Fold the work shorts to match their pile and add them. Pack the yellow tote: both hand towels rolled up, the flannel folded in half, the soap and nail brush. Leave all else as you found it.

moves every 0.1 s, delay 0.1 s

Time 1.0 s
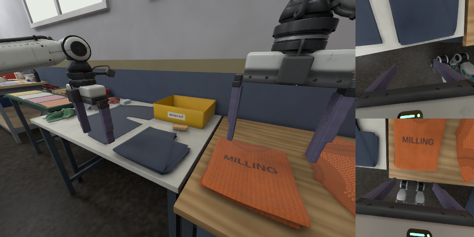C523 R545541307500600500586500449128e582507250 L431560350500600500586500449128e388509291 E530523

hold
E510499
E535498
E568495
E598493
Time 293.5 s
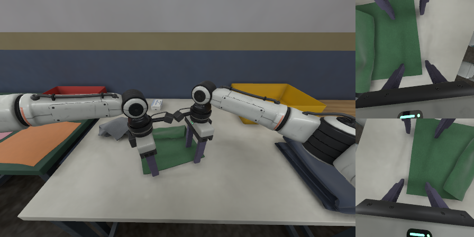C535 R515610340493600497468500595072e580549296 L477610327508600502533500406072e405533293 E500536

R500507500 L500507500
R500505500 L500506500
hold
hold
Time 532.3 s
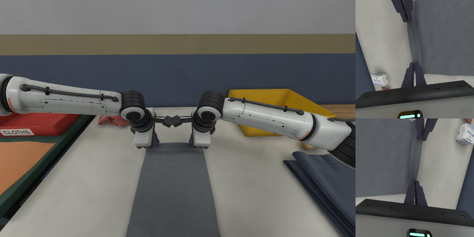C535 R515604349491592539502461592004e590548293 L478604349509592539498539408007e408519291 E500535

hold
hold
hold
hold
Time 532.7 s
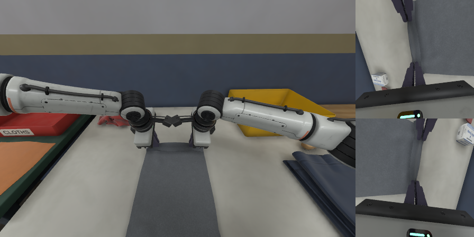C535 R515604349492592539502461592004e590548293 L478604349509592539498539408004e408519291 E500535

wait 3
R501498499507500500500 L500498499506500500500e498494497
R501496499513500500500 L499496499512500500500
R500494498514500500500 L500494498514500500500
R500495498514500499500 L499494498514500500500
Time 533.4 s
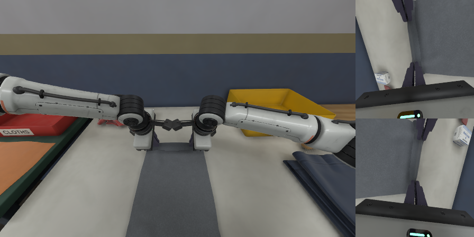C535 R516603348492588547502453588004e592548292 L478603349510588546498547412004e407517290 E500535

R500495498514500499500 L499495498514500500500
R500494498514500500500 L500495498515500500500
R500495497516500500500 L500496497516500500500
R500496495518500499500e503507498 L500496496518500500500
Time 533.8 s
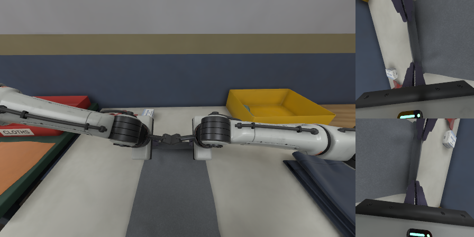C535 R516601348492576564501436576004e595550291 L478601348510576564499565424004e405518289 E500535

R500496495519500499500e502509498 L500496495519500500500
R500496495517500500500e500511498 L500495495518500500500
R500498496511500500500e500508499 L500497497511500500500
Re499504500 L500499499
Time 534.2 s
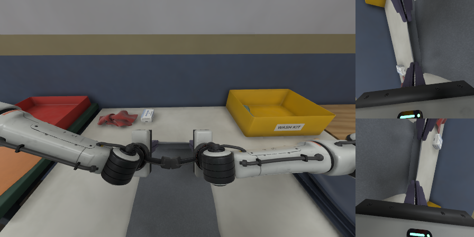C535 R515599345492557582501418557004e596554290 L478599346511557582499582443004e405524291 E500535

hold
hold
hold
hold
R500501496503500500500 L500502496504500500500
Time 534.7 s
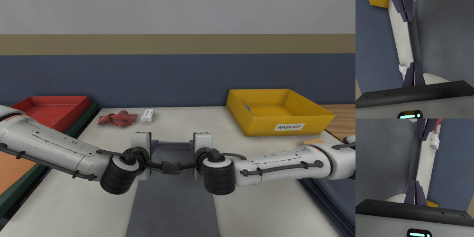C535 R515599345492554584500416554004e595555290 L478599346511554583499584446004e406525292 E500535

R500503492506500500500 L500504491506500500500e507508505
R500505490507501500500 L500505489507500500500
R500505490507501500500 L500504490507500500500
R500506490 L500506490
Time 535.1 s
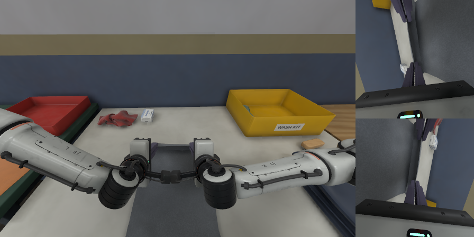C535 R515601342493548587501413549004e594558290 L478600343511548587499588452004e408528293 E500535

R500507491 L500507491e500514502
R500508491 L500508492e498516501
R500508492 L500508492e497517500
R500508493499499500500 L500507493499500500500
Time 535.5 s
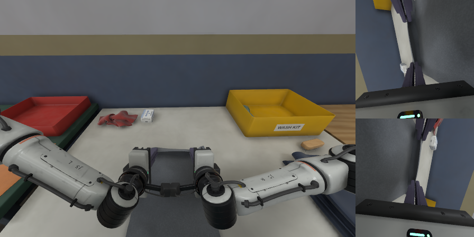C535 R515604338493545589501411545004e593561289 L478604339511545588499589454004e408535294 E500535

R500506494497499500500 L500507494497500500500
R500506494496500500500 L500506494496500500500
R500506495496500500500 L500506494496500500500
R500504497 L500504497
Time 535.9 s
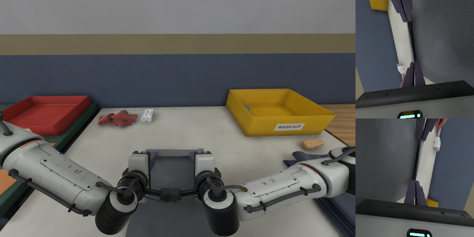C535 R515606335492549587501413549004e594562289 L478606336511549587499587451004e407537294 E500535

hold
hold
hold
hold
R500497497501503500500 L500497499501502500500
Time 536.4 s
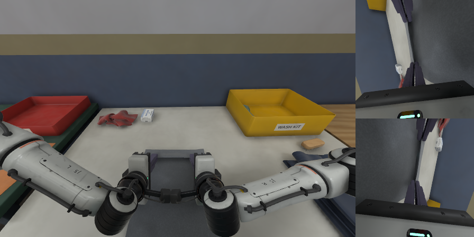C535 R515607334492550586500414550004e594562288 L478607335511550586499586449004e407537294 E500535

R500494494502504500500e489500505 L500495498502504500500
R500493492502505500500 L499494498503504500500
R500494492502505500500 L500494498503504500500e489503495
R500498493502504500500 L500497499502503500500e488506495
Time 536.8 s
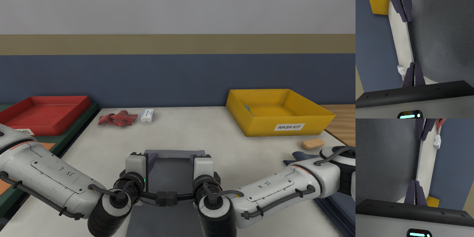C535 R515605331497548588503413548004e590563290 L478605334515548587497588452004e405536293 E500535

R500500495501503500500 L500500498501503500500e491508495
R500502495 L500501497
R500502496500502500500 L500501498500502500500
R500503498 L500503499499501500500
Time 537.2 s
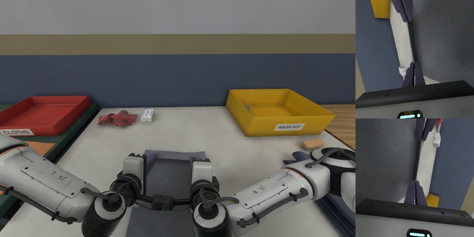C535 R515605329500547588505412547004e587565291 L478605333518547586495588453004e401538291 E500535

R500504500498500500500 L500504500498500500500
R500505501497499501500 L500505501498499501500
R500504502498500501500 L500504501498500501500
R500503501499500500500 L500503500498500500500
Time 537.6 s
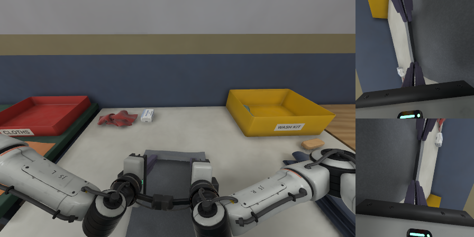C535 R515607329500550587506413549004e587566291 L478607333518549585495587451004e401539291 E500535

hold
hold
hold
R500499500499500500515 L500499500500500500514
R500498500498500500508 L500498500499500500508
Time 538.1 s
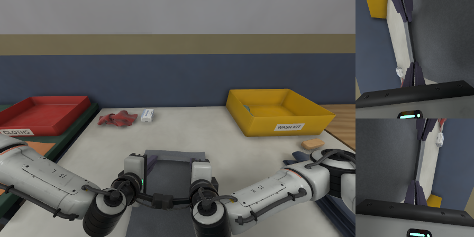C535 R515607329500550587505414550004e587566290 L478607333518551584495586449004e401538291 E500535

hold
R500498499499500501511 L500499499499500501507
R500498499 L500499499498500501500
R500498500499500500511 L500498499498500500511
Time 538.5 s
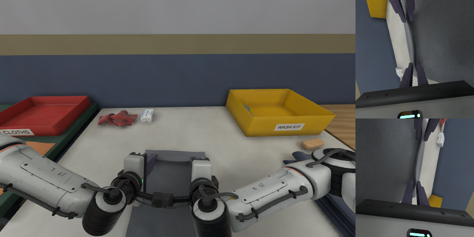C535 R515607329500552585505415552012e587565290 L478607333518552584495585448012e400538291 E500535

R500498500498500500500 L499498499
R500498499 L500498499499500500500
R500499496499500500500 L500498497
R500498493498500500500 L500498493498500500500
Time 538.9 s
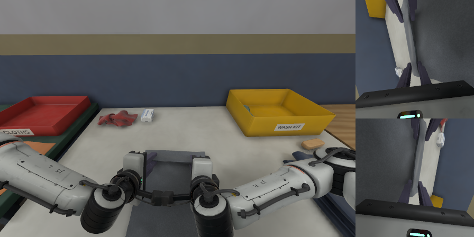C535 R515606329500554584506416554023e588565291 L478606333518554582494584446023e400536290 E500535

R499498492498500500500 L499498492497500500500
R499498492498500500505 L499498492498500501505
R499498492498500500500 L499498492498500501500
R499497492497500500500 L499497492497500500500
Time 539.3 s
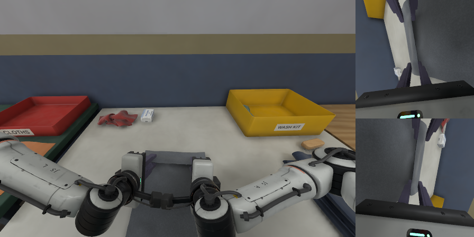C535 R515605325500556583506417556023e587565291 L477605329518556581494583444023e399535290 E500535

R499495495492500501500 L499495495492500501500
R500492498487500501507 L500492498487500502507
R501490499485501502500 L500490500485500502500e494471491
R500490499485500502500 L500490499485500501500e497473491
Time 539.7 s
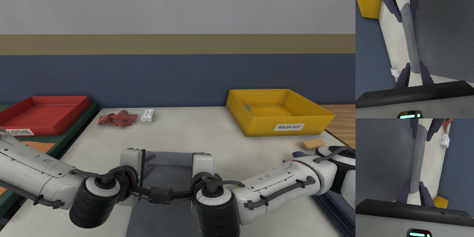C535 R515603323499565576507425565030e588563291 L477603327517565574493575435030e398529288 E500535

R500490499485500501500 L500490499484500501500e497476491
R500490500484500501504e504481503 L500490499484500501504e500479492
R500494506483499501500e506483502 L500494504483499501500
R501497514483498501500e506488500 L500497510482498501500
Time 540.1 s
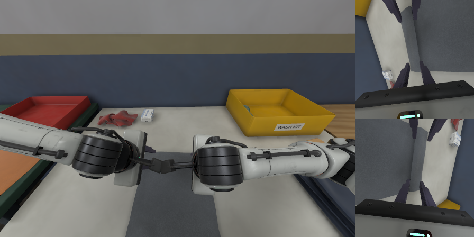C535 R514598323497581558508442581034e590557292 L477598327515581557491558419034e396518284 E500535

R501499517482498501500 L501499514482497501500
R501498517482498502503 L501499514482497501503
R500498516482498502500 L500499513482498501500
R501497516483498501500 L500497512482498501500
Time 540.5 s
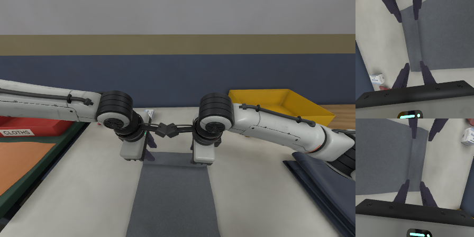C535 R515598329494594534507466594037e590554293 L477598332512593533494534406037e401516286 E500535

R501497516483498501500 L501497512482498501500
R501497515484498501500 L501497512483498501500
R500498509490499501500 L501499507490499501500
R500499503497500501505 L500500502497499500505
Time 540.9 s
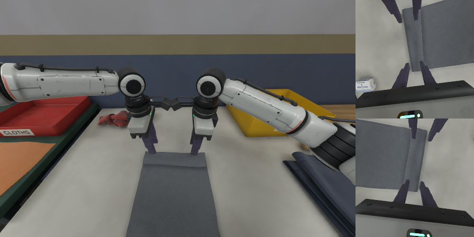C535 R515596336492599508504493600037e584551295 L478596338510599507496508400037e409519292 E500535

L500499500
L500499500501500500500
L500500501
R500501500500500499497 L500500501500500500497
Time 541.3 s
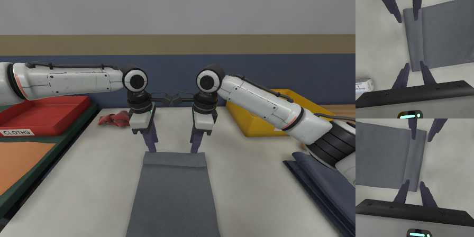C535 R515596337491599505504495600042e583551296 L478596338509599504496505400042e410520292 E500535

hold
hold
L500500500500500500507
hold
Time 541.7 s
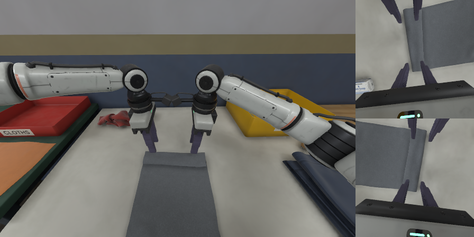C535 R515596337492600505504495600039e582551296 L478596338510599504496505400039e411520293 E500535

hold
R500500501
R500500503 L500500502 B498500500
R500500505 L500500505 B495500500
R500499506 L500500506 B493500500
R500499508 L500500508 B492500500
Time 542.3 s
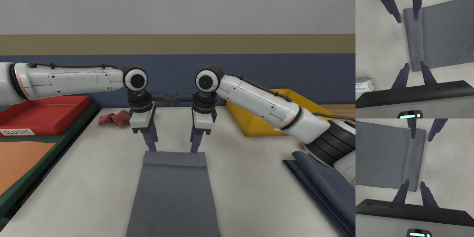C535 R515596338492600505504496600039e582550296 L478596339510599504496504400039e411520293 E500535

R500500511 L500500511 B490500500
R500501512 L499500513 B488500500
R500500513 L500500513 B486500500
R500499514 L500500514e510499503 B486500500
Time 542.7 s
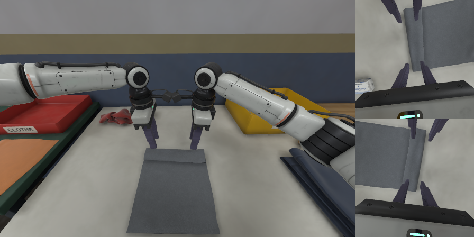C535 R515596342492600504504496600039e580550297 L478596344509599504496504400039e413521294 E500535

R500500516 L500500515 B485500500
R500500516 L500499516 B485500500
R500500515 L500500515 B484500500
R500500516501500500500 L500500515 B484500500
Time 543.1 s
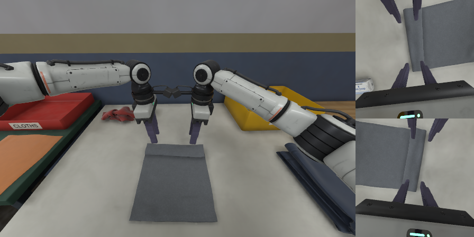C535 R515596349491600504504496600039e576548298 L478596350510599504496504400039e418522296 E500535

R500500515 L500500515 B485500500
R500499514 L500500514 B486500500
R500500513 L500501513 B488500500
R500500512 L500500512 B489500500
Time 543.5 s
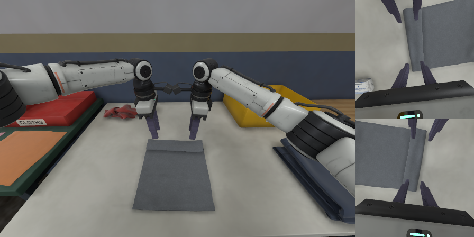C535 R516596355491600505504495600039e571546299 L478596357510599504496504400039e423524297 E500535

R500500510 L500500510 B490500500
R500500508 L500500508 B492500500
R500500506 L500500506 B494500500
hold
